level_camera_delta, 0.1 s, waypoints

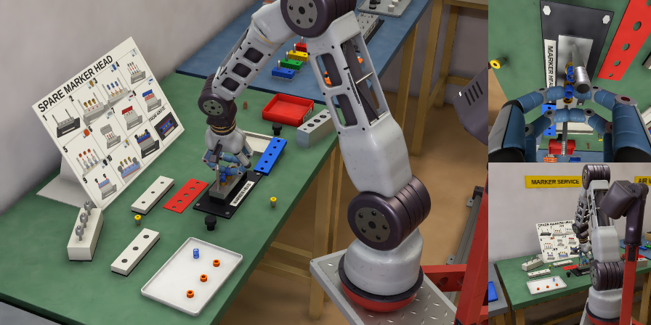R -39 1013 1472, 9 96 27, -96 1 29, 8, tips 18 -13 131, 18 12 131, -18 5 130, -18 -7 130. Base. Camera 1078, 0 56 83, 100 0 0

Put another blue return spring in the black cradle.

R500504500484500504492t500504498i500494497m500495498r500505498 B500500500
